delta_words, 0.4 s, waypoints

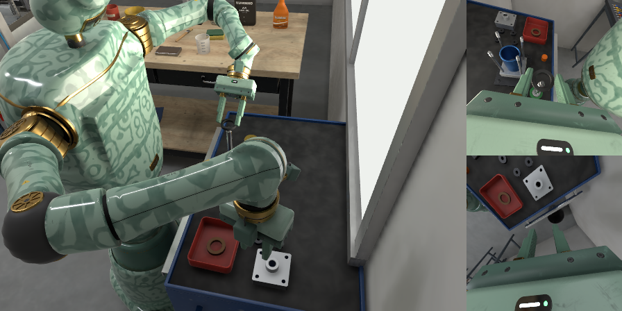R 13 552 316, 0 100 0, 86 0 -52, 32. L -45 620 760, -24 62 -75, -95 -1 30, 44. Base. Camera 795, -4 71 70, 100 5 0

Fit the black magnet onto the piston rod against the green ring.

R right 0 L down 72 away 2 close 10 B500500500
